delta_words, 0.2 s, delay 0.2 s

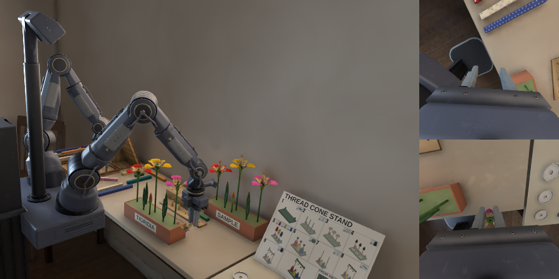R -2 774 1361, 0 100 0, 65 0 -76, 19. L -464 743 1719, -1 100 0, 97 1 24, 50. Base. Camera 925, 2 30 95, 100 -8 0

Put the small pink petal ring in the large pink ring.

R up 101 away 9 ccw 3 close 4 L right 0 tipaway 0 B500500500
